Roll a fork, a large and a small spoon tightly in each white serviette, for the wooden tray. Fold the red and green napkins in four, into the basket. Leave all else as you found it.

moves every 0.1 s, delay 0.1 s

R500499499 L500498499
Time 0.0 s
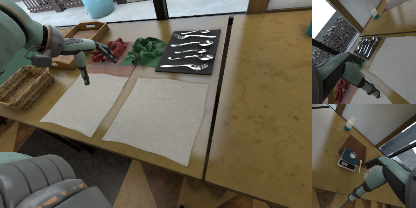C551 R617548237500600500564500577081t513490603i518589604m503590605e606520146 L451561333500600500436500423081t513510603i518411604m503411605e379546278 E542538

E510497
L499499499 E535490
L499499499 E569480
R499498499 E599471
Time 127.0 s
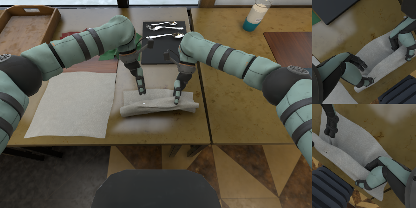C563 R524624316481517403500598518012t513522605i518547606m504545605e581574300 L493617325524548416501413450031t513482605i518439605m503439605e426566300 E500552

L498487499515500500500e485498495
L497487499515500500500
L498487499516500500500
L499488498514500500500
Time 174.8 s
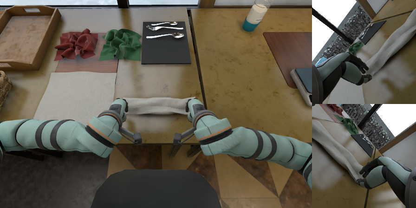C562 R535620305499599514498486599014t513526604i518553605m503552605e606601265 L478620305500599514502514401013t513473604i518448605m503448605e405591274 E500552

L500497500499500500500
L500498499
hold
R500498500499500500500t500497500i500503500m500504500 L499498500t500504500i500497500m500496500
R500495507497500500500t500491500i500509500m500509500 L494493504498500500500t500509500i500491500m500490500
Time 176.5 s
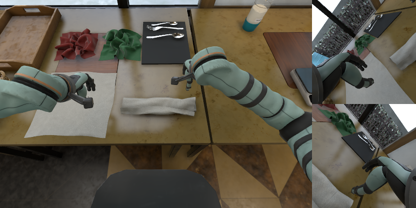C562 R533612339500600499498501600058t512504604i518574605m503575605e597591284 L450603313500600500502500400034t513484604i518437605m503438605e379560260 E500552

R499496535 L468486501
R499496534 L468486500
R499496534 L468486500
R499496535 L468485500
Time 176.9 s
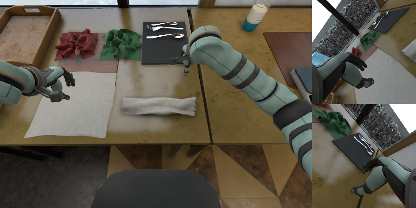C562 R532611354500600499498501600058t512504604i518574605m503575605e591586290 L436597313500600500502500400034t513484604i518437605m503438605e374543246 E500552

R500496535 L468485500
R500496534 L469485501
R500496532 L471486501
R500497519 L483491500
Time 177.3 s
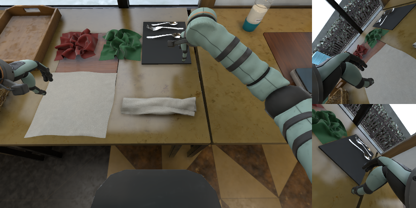C562 R531610370500600499498501600058t512504604i518574605m503575605e584581297 L422591314500600500502500400034t513484604i518437605m503438605e378518236 E500552

L495496499
R500499500 L500498498
hold
hold
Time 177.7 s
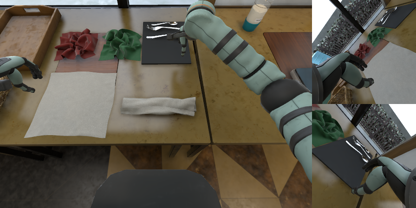C562 R531610373500600500498500600058t512504604i518574605m503575605e583580297 L419590314500600500502500400034t513484604i518437605m503438605e379515235 E500552

hold
hold
R502499498 L501498498
Re502497501
L501498498
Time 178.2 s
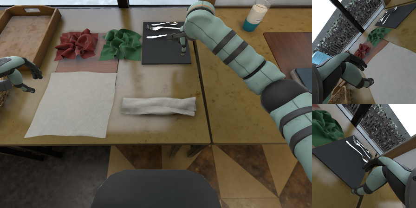C562 R531610373500600500498500600058t512504604i518574605m503575605e584580297 L419590314500600500502500400034t513484604i518437605m503438605e379515235 E500552

L501498498
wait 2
R502498499
R504498498500501500500 B501500502
R507498497 B502501504
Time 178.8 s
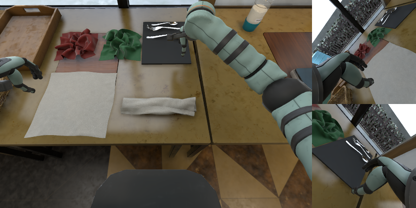C562 R532610373500600500498500600058t512504604i518574605m503575605e584579297 L419590314500600500502500400034t513484604i518437605m503438605e379515235 E500552

R509499496500501500500 B502502506
R510499494500502500500 B503502507
R512498493500502500500 B504502509
R516498493500502500500 B504502511
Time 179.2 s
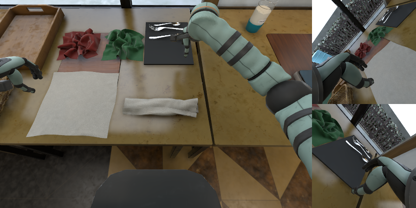C562 R536610371500600500501500600058t512504604i518574605m503575605e588580296 L419590314500600500502500400034t513484604i518437605m503438605e379515235 E500552

R518499491500502500500 B505503513
R520499489500503500500 B506503514
R521499489500503500500 B506504515
R523498488500503500500 B506504517
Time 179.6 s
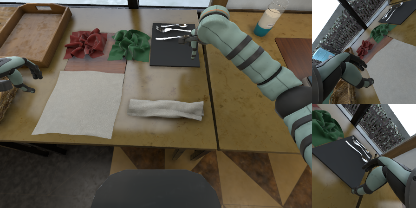C562 R543610368500600500505500600058t512504604i518574605m503575605e594582292 L419590314500600500502500400034t513484604i518437605m503438605e378515235 E500552

R524498486499504500500 B507504519
R526499485499504500500 B508505520
R527499485500504500500 B508505520
R527499484500505500500 B508505521
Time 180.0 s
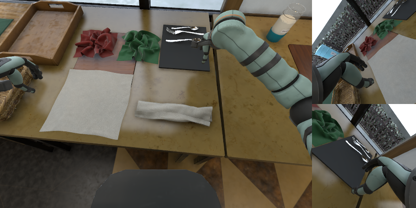C562 R554610362500600500510500600058t512504604i518574605m503575605e603583287 L419590314500600500502500400034t513484604i518437605m503438605e378515235 E500552

R528498482500505500500 B509505522
R529499480500504500500 B509505523
R529499480499504500500 B509505524
R529499480499505500500 B509506524
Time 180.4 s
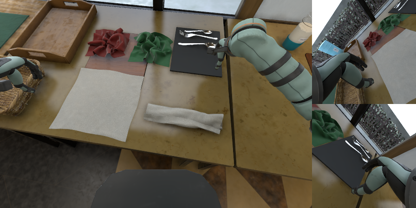C562 R567610354499600500517500599058t512504604i518574605m503575605e614583278 L419590314500600500502500400034t513484604i518437605m503438605e378515234 E500552

R529499479500505500500 B510506523
R528499478500505500500 B510506523
R528499478499505499500 B509506524
R527498478499505499500 B509505524
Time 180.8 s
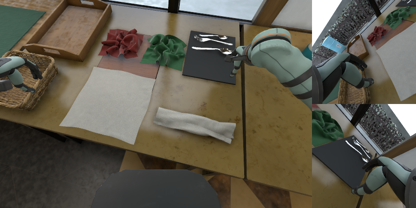C562 R579610346499600500524500597058t512504604i518574605m503575605e623580268 L419590314500600500502500400034t513484604i518437605m503438605e378516235 E500552

R526498477500505500500 B509505523
R526499478500504500500 B509505522
R524499479500504500500 B508505522
R522499479500504500500 B508505521
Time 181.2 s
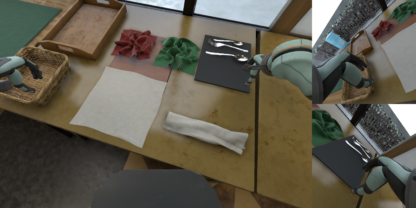C562 R591610336500600500531500595058t512504604i518574605m503575605e631576257 L419590314500600500502500400034t513484604i518437605m503438605e378516235 E500552

R521499479500504500500 B508505520
R519499480499504500500 B508504519
R518499481499504500500 B507504517
R517499482500503500500 B506504516
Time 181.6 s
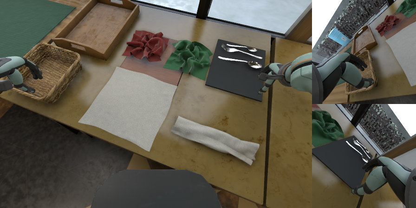C562 R600610328500600500536500593058t512504604i518574605m503575605e637570246 L419590314500600500502500400034t513484604i518437605m503438605e378516235 E500552

R515498484500503500500e507485484 B505504515
R513498485500503500500 B505503513
R511499487500502499500 B505502511
R510499489500502499500 B504502510
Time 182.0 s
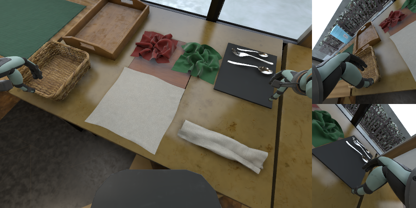C562 R606610322500600500540500592058t512504604i518574605m503575605e640564238 L419590314500600500502500400034t513484604i518437605m503438605e379516235 E500552

R508499491 B503502508
R506498492500501500500 B502502506
R504498494 B502501504
hold
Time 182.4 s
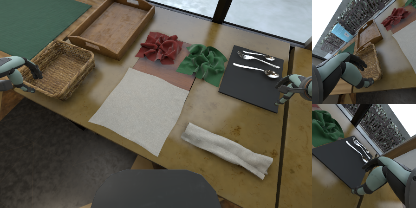C562 R609610318500600500542500591058t512504604i518574605m503575605e641562234 L419590314500600500502500400034t513484604i518437605m503438605e378516235 E500552

hold
R501499499
R500499498
R499499498500501500500
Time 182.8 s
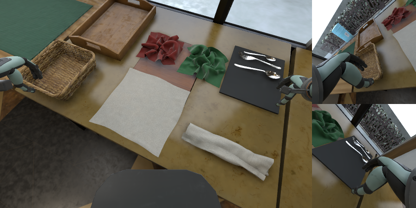C562 R610610318500600500542500591058t512504604i518574605m503575605e641562233 L419590314500600500502500400034t513484604i518437605m503438605e378516236 E500552

hold
R500498500
hold
hold
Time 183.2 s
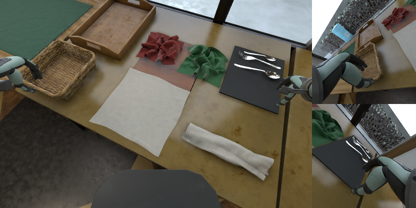C562 R610610318500600500543500590058t512504604i518574605m503575605e641562234 L419590314500600500502500400034t513484604i518437605m503438605e378516236 E500552

hold
E493499
E471493
E443486
E422480
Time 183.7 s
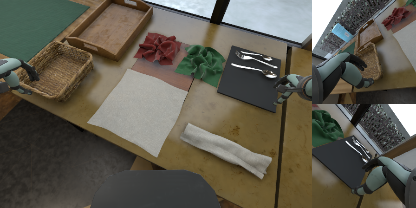C561 R604610324500600500537500593058t512504604i518574605m503575605e640562242 L414590308500600500508500400034t513484604i518437605m503438605e378516227 E496551

E420480
E441485
hold
hold
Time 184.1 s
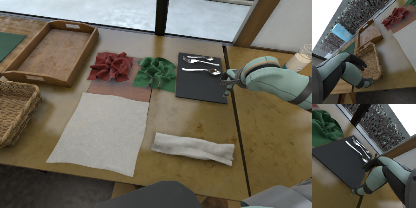C556 R572611348500600500508500600058t512504604i518574605m503575605e631563280 L395591275500600500538500407034t513484604i518437605m503438605e386517188 E479546

hold
hold
hold
hold
R502501513
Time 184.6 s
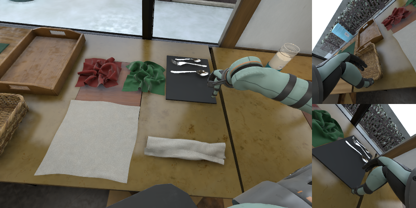C556 R569611349500600500505500600058t512504604i518574605m503575605e630564283 L394591272500600500540500408034t513484604i518437605m503438605e387517184 E477546

R503503528
R503504533
R503504533
R503504533
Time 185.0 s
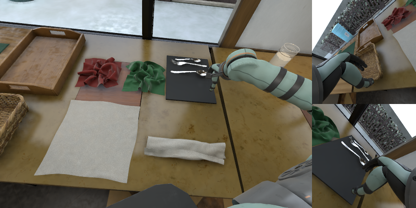C556 R570614363500600500505500600058t512504604i518574605m503575605e625568290 L394591272500600500540500408034t513484604i518437605m503438605e387517184 E477546

R503504532
R503504532
R503504532
R503506526
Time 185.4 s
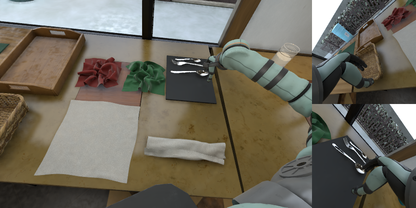C556 R571616377500600500505500600058t512504604i518574605m503575605e618573297 L394591272500600500540500408034t513484604i518437605m503438605e387517184 E477546

R502507520
R502507517
R502507517
R502508517
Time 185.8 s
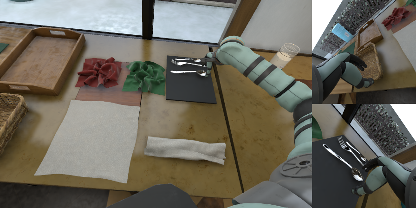C556 R571620386500600500505500600058t512504604i518574605m503575605e613576301 L394591272500600500540500408034t513484604i518437605m503438605e387517184 E477546

R501507516
R501504509
hold
R500498499
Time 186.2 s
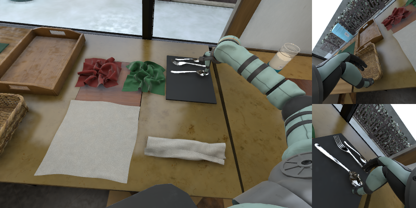C556 R572623390500600500505500600058t512504604i518574605m503575605e609578303 L394591272500600500540500408034t513484604i518437605m503438605e387517184 E477546

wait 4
R500498499
hold
hold
R500501500
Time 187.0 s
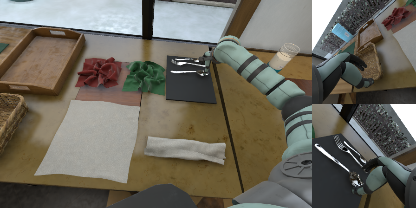C556 R571623390500600500505500600058t512504604i518574605m503575605e609578303 L394591272500600500540500408034t513484604i518437605m503438605e387517184 E477546

R499505501
R499506501
R500506501
R500506500
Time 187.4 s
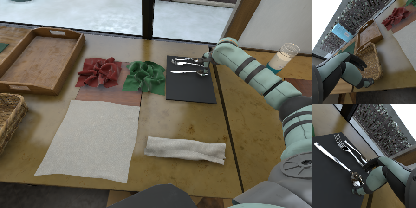C556 R571626391500600500505500600058t512504604i518574605m503575605e608580303 L394591272500600500540500408034t513484604i518437605m503438605e387517184 E477546

R499506500
R500505500
R500503500
R500503499
